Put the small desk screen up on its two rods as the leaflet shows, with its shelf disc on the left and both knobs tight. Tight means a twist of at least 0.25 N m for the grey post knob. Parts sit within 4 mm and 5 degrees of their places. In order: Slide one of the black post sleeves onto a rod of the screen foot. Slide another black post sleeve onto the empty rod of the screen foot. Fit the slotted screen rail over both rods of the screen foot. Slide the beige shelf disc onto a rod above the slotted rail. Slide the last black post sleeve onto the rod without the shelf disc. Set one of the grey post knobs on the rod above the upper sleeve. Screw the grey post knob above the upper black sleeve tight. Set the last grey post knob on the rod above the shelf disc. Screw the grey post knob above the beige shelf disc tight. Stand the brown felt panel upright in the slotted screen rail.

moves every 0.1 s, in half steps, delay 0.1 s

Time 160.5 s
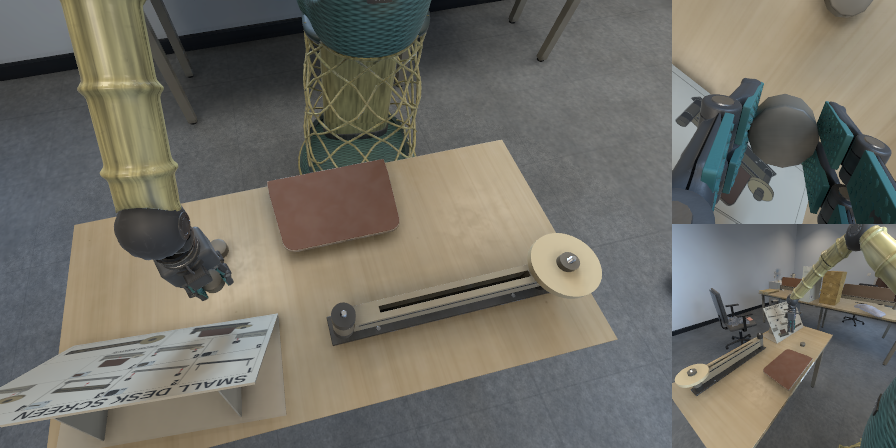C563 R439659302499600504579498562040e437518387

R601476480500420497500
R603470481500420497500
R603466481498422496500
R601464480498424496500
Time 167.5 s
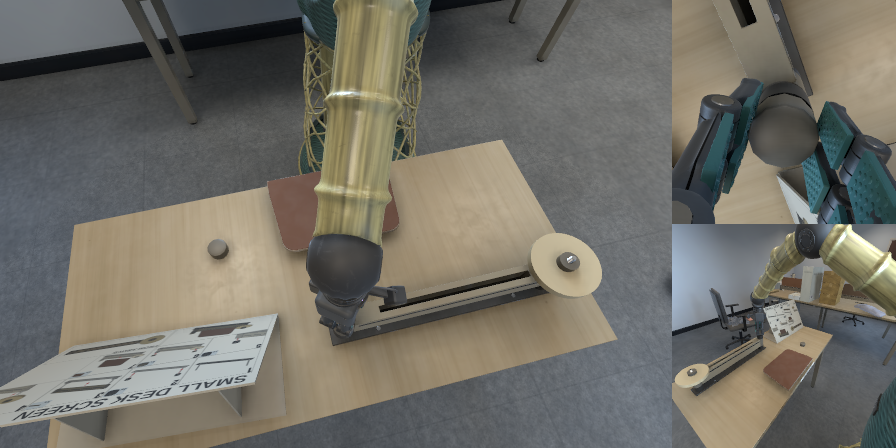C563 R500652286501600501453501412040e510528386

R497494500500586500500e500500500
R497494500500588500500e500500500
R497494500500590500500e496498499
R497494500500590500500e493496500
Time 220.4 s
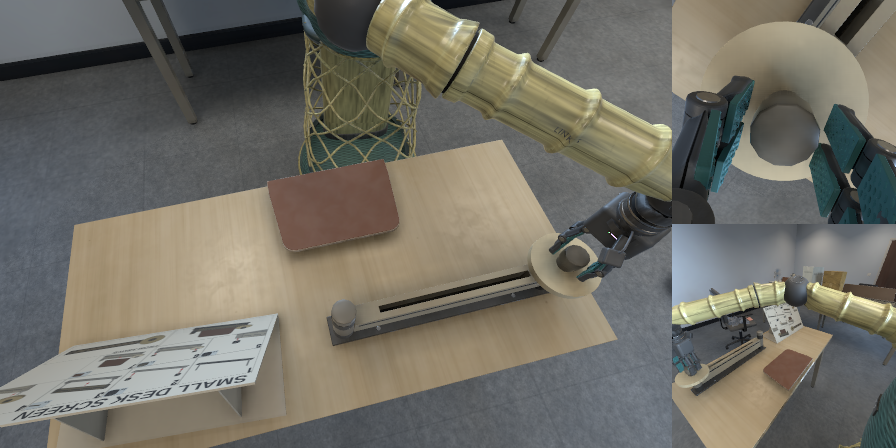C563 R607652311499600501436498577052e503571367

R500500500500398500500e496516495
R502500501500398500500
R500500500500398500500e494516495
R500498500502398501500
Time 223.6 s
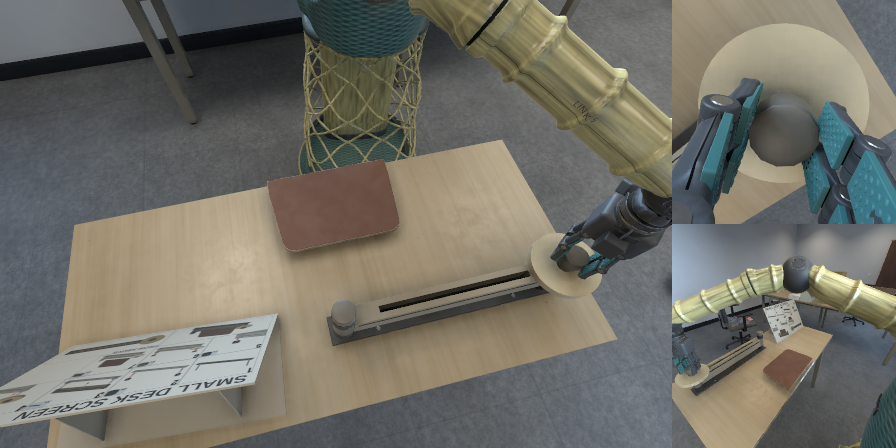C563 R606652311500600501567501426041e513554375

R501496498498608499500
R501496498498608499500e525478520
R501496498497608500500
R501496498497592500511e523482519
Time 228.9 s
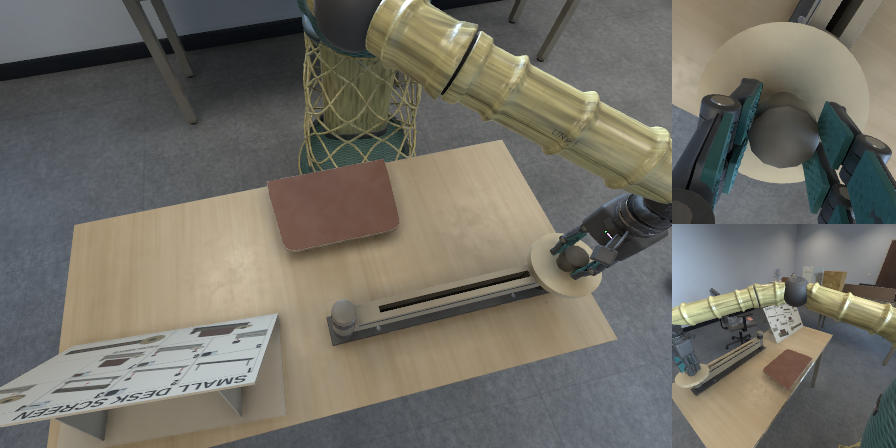C563 R606652311499600502463498593041e503570367

R501498498497604500500e507480507
R501498498497604500500
R501498498497602500500
R501496498497602500500e510474510
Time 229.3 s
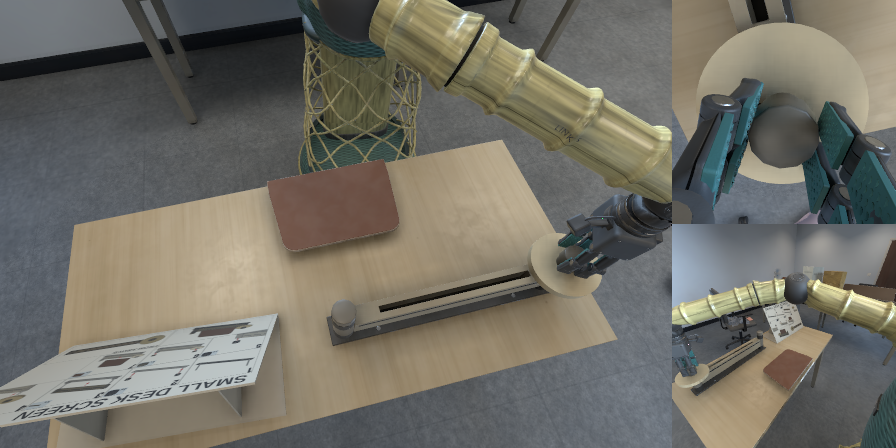C563 R606653311500600502540498592041e505567369

R501496498497604500500
R501496498497604500500e513478509
R501496498496602502500
R501496498496604502500e516478512
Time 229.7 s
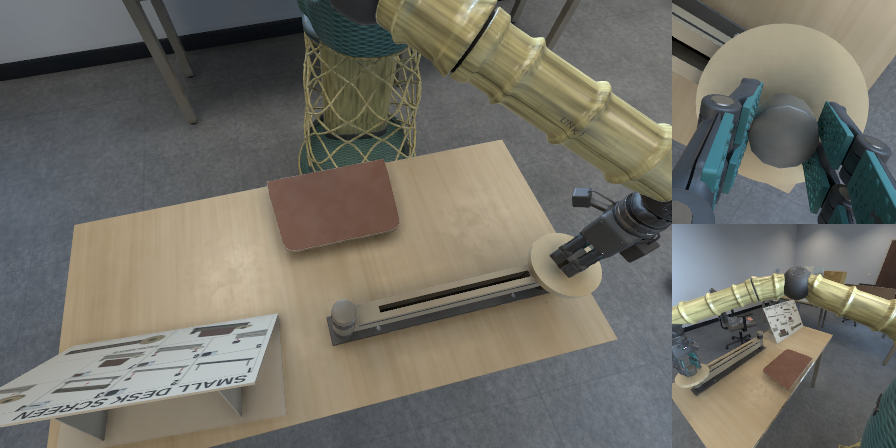C563 R606653311500600502593499537041e507562370

R501496498499606502500
R500496497499608502500
R500496497499608502500e523476516
R500496497499608502500
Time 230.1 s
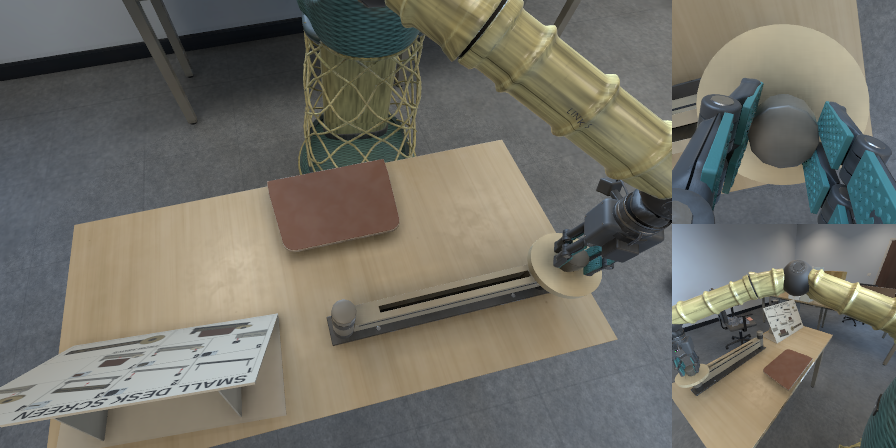C563 R606653311500600501591500459041e510557373

R500496497499608502500e524478518
R500496497499608502500
R500494497499608502500e528478520
R500494497499608502500
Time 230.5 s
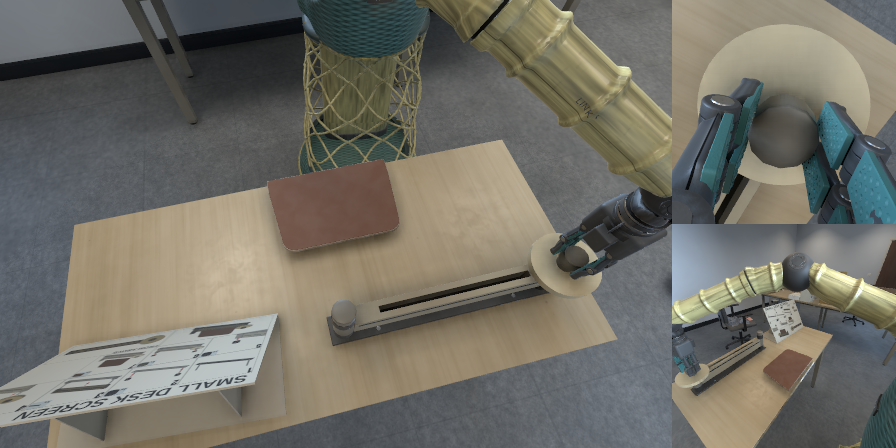C563 R606653311500600501532501405041e515552377

R500494497499608502500e524480522
R500494500497592500511
R498494499497550500500
R500496500499516502500
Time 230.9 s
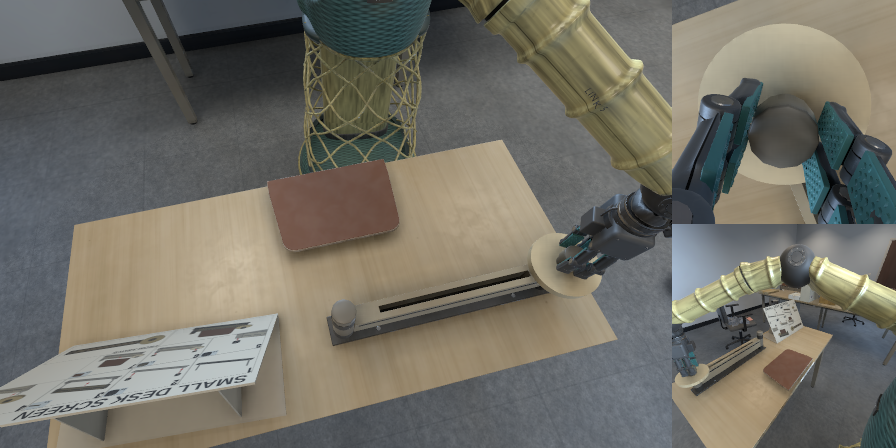C563 R606653311500600501457501410045e520548381

R502502501
hold
hold
hold
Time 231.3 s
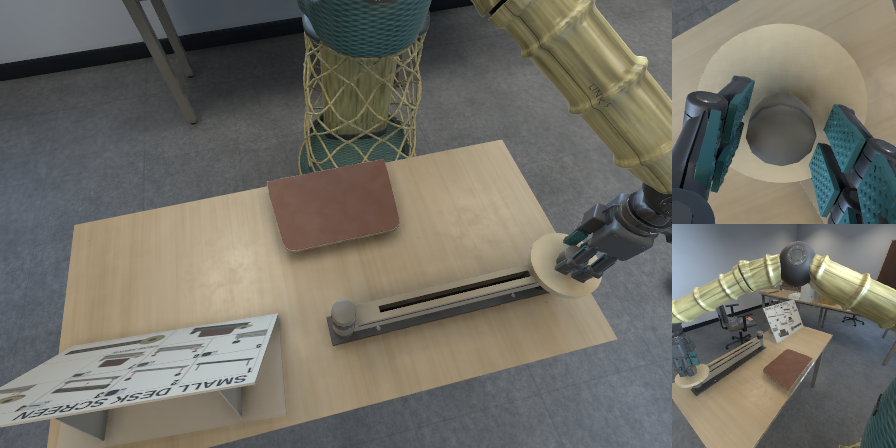C563 R606653311499600501450500413052e521548381

hold
hold
R500500500500454500500
R500500500500410500500e474516481
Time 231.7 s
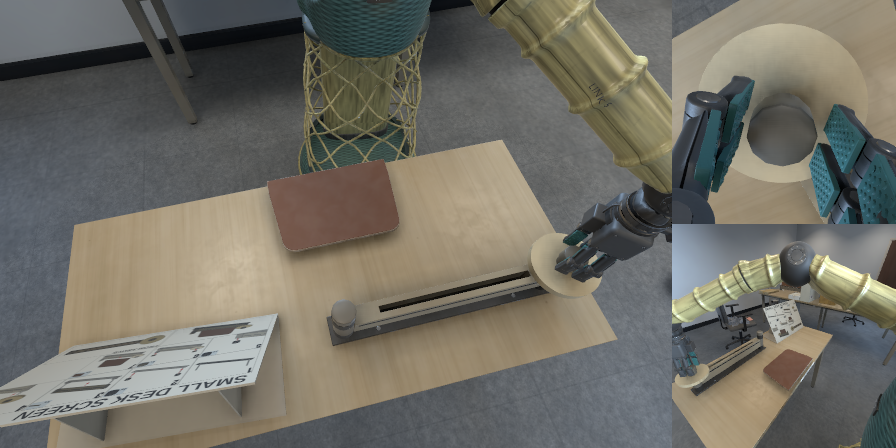C563 R606653311499600501454500411052e521548381

R497500500502394501500
R498500499502394501500e475522480
R502500501500394500500
R500500500500394500500e476520482
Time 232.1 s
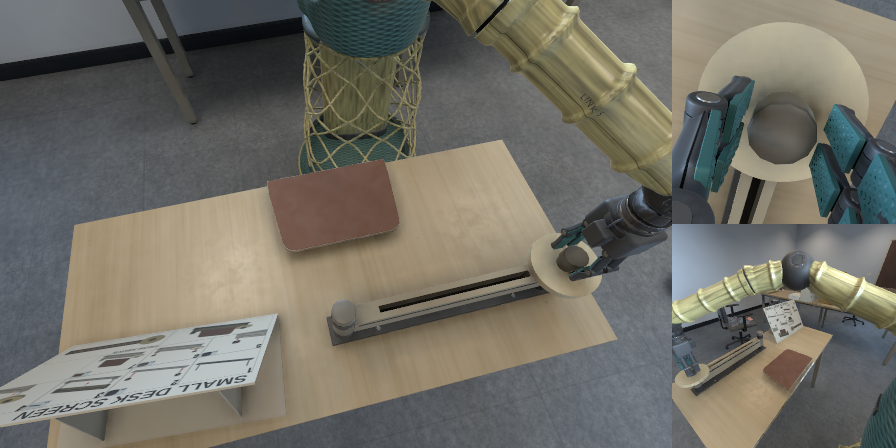C563 R606653311499600501532501405052e516552377

R500500500502394501500
R500500500502394501500e480526483
R500500500500394500500
R499500502500392500500e479522485
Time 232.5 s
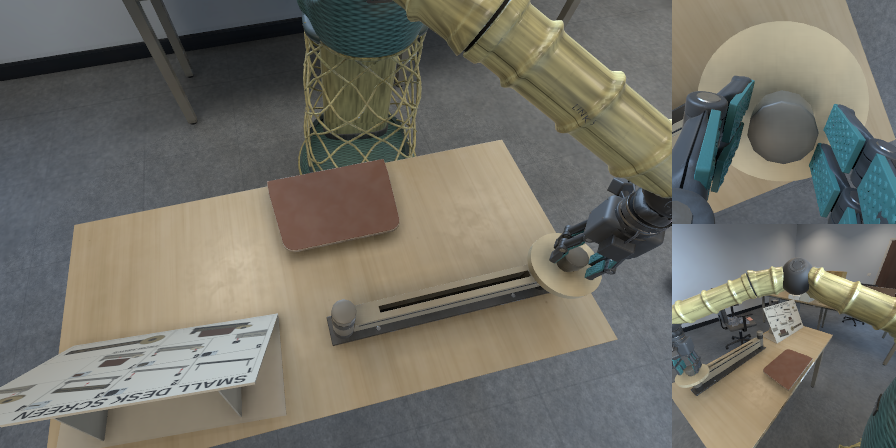C563 R606652311500600501591501458052e511556374

R499500502502392501500
R500500500502394501500e487526488
R502502501500394500500
R500500500500394500500e487520491
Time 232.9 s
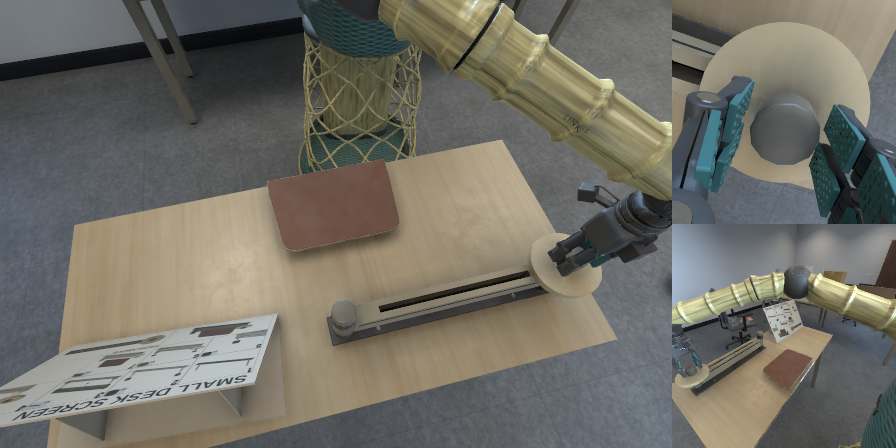C563 R606652311500600501593500537052e507561371

R500500500500396500500
R500500500502398501500e491524491
R500500500500398503500
R500502500500400500483e492516494
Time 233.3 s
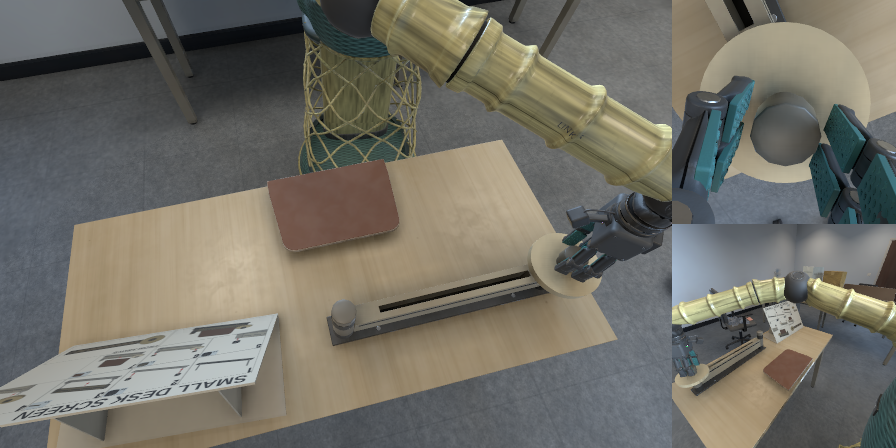C563 R606652311499600501539499592052e505566369

R502500501500432500500
R499500502500474500500
R500500500500522500500e497500500
R500500500498560499500
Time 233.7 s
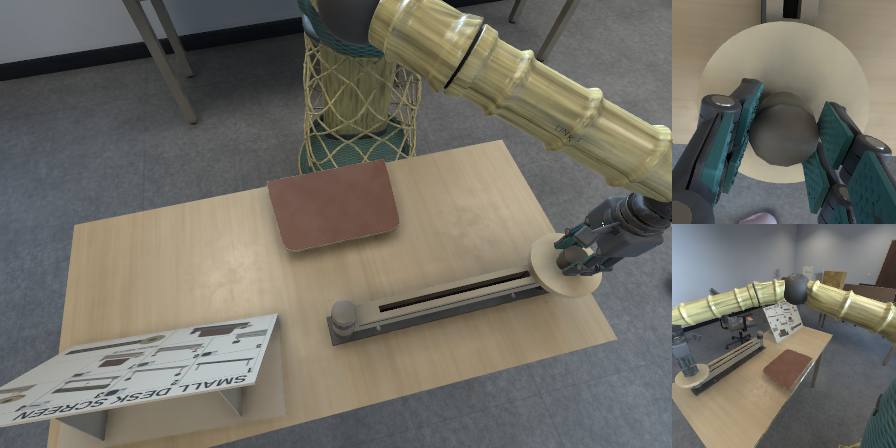C563 R606652311499600501502499600041e504568368

R500500500498580499493
R500500500500584500504e508486506
R500500500499584502500
R500500500499584502500e510486507
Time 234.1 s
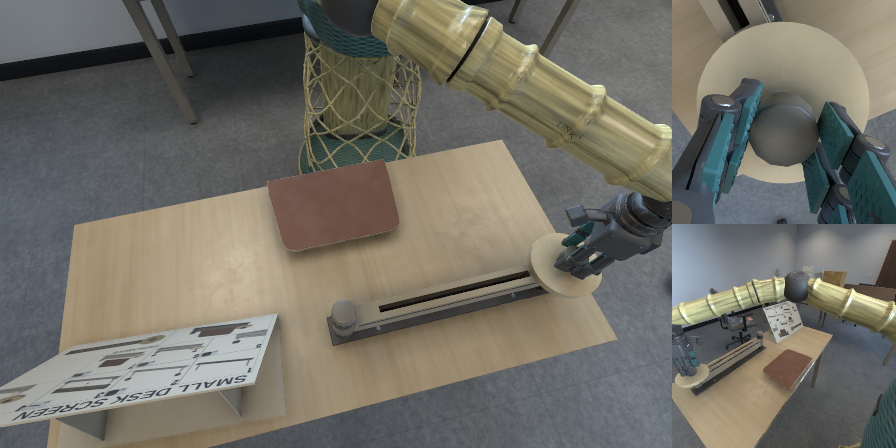C563 R606653311500600501557499582040e505566369

R500500500499582502500
R498498499497580500500
R498498499497562500500e506486505
R500498500499538502500
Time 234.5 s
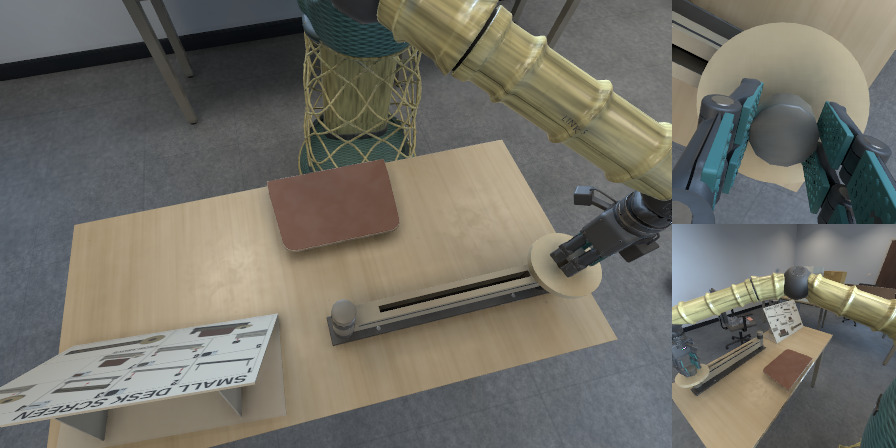C563 R606653311500600501594500535040e507562371

R500498500500526500500
R501498498500524500500
R501498498500522500500
R500498500500522500500
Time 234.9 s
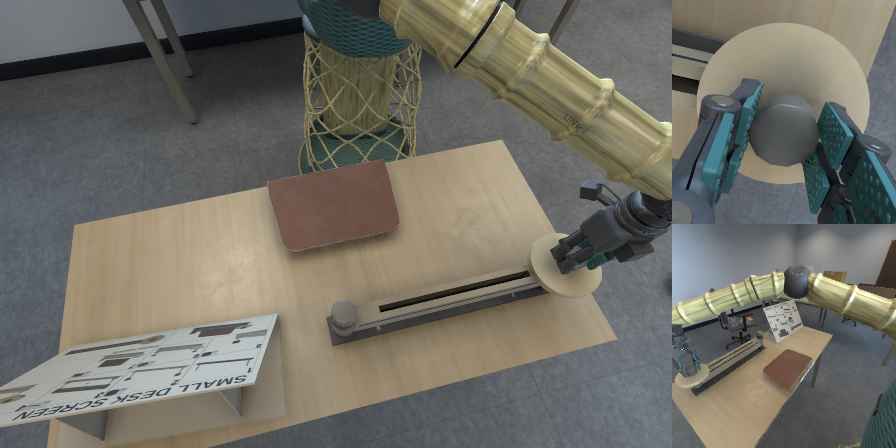C563 R606653311500600501599500515040e508561371

R500498500500522500500
R500498500499522502500
R501498498500524500500
R501498498500524500500
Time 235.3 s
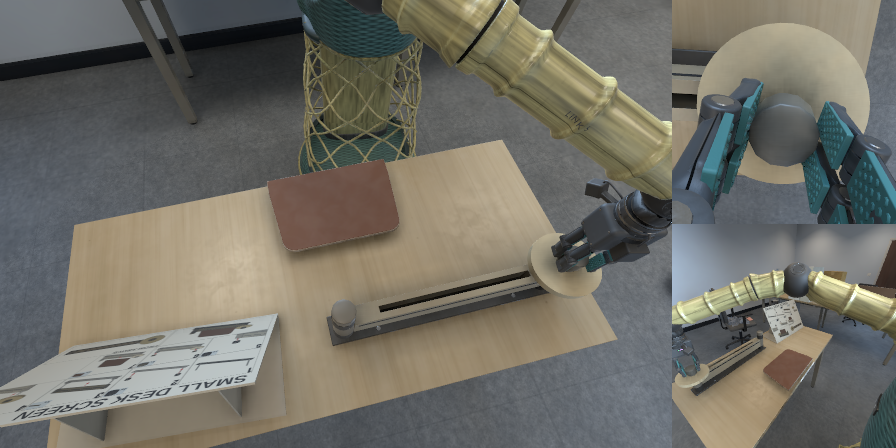C563 R606653311500600501600500498040e508560372

R501498498499522502500e503500502
R500498500497522500500
R500498500500522500500
R501498498500522500500
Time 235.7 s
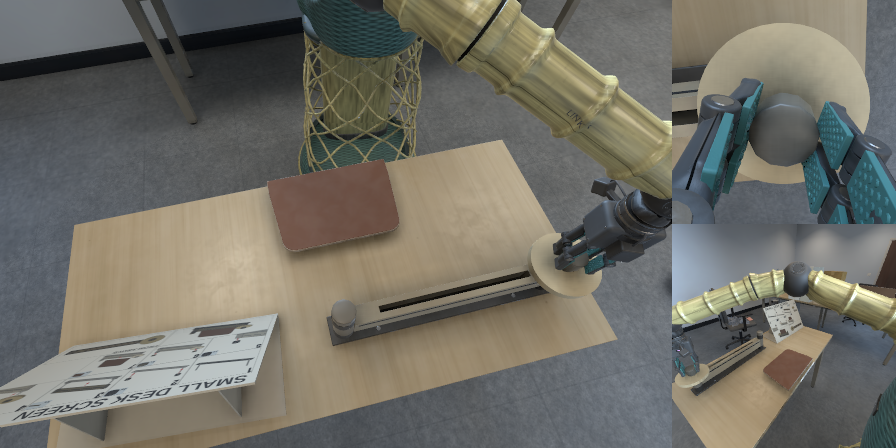C563 R606653311500600501598500480040e509559372

R501498498500524500500
R501498498500524500500
R501498498500522500500
R501498498500522500500
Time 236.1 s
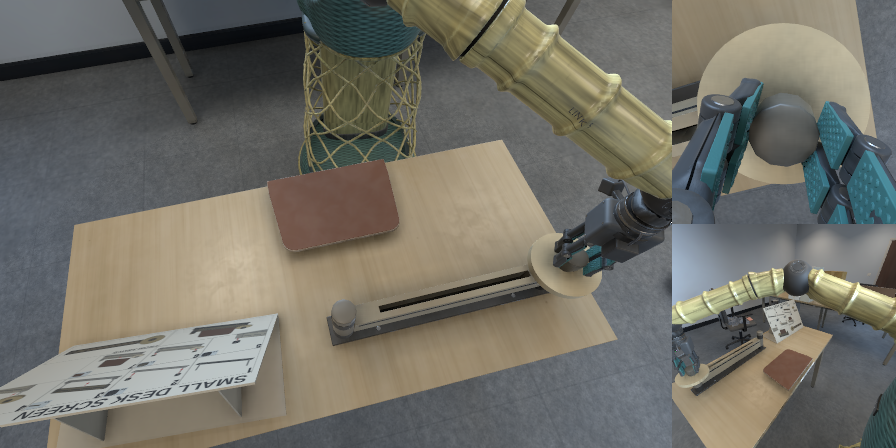C563 R606653311500600501593501463040e510558373

R501498498498524499500
R501498498498524499500e502496501
R501498498500522500500
R501498498498522499500
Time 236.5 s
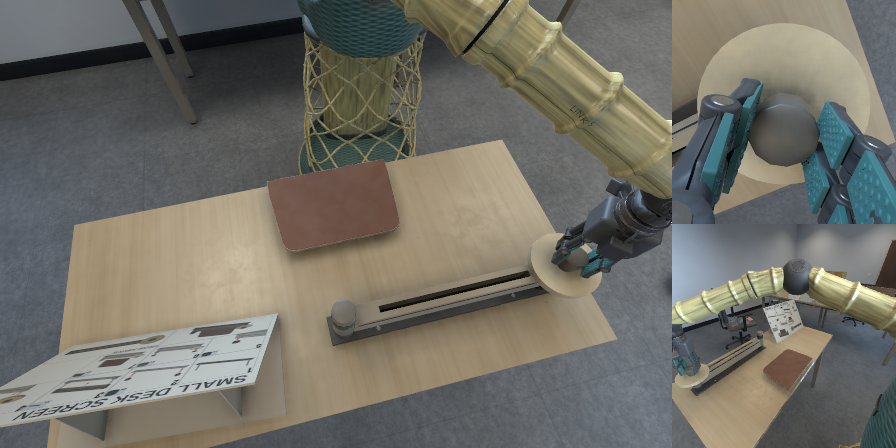C563 R606653311500600501585501448040e511557374

R501498498497522500500
R501498498497522500500
R501498498500522500500
R501498498500524500500
